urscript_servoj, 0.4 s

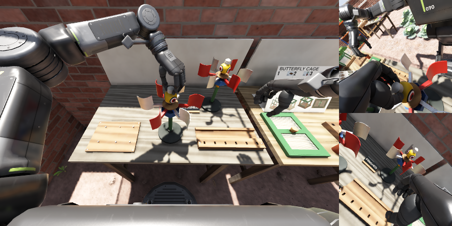R joints 106 91 -81 132 87 -78 34, 343 -337 321, -1 0 -100, 99 16 -1, 46, tips 15 16 124, 20 77 125, 4 77 125, -13 78 122, -28 80 109. L joints 107 18 -97 72 144 -83 -72, 428 -6 332, -5 0 -100, 58 81 -3, 21, tips 15 -28 125, 21 -65 126, 4 -63 126, -12 -60 122, -28 -61 110. Torso joints 377. Base. Head 0 50. Camera 69 -2 615, 64 0 -77, 0 -100 0
servoj([1.8487, 1.5827, -1.4088, 2.3052, 1.5099, -1.3620, 0.5928]) # right
rq_move(134) # right
set_thumb([0.015, 0.016, 0.124]) # right
set_index([0.020, 0.077, 0.125]) # right
set_middle([0.004, 0.077, 0.125]) # right
set_ring([-0.013, 0.078, 0.122]) # right
set_little([-0.028, 0.080, 0.109]) # right
servoj([1.8696, 0.3071, -1.6924, 1.2483, 2.5071, -1.4565, -1.2635]) # left
rq_move(200) # left
set_thumb([0.015, -0.028, 0.125]) # left
set_index([0.021, -0.065, 0.126]) # left
set_middle([0.004, -0.063, 0.126]) # left
set_ring([-0.012, -0.060, 0.122]) # left
set_little([-0.028, -0.061, 0.110]) # left
set_torso([0.377])
set_base([0.000, 0.000, 0.0000])
set_head([0.0003, 0.8706])

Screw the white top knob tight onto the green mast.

servoj([1.8486, 1.5837, -1.4087, 2.3058, 1.5102, -1.3619, 0.5925]) # right
set_ring([-0.012, 0.077, 0.122]) # right
set_little([-0.029, 0.079, 0.109]) # right
servoj([1.8334, 0.2098, -1.6501, 1.1057, 2.4926, -1.6629, -1.4708]) # left
rq_move(245) # left
set_thumb([0.016, -0.045, 0.119]) # left
set_index([0.020, -0.056, 0.123]) # left
set_middle([0.004, -0.058, 0.123]) # left
set_ring([-0.012, -0.059, 0.122]) # left
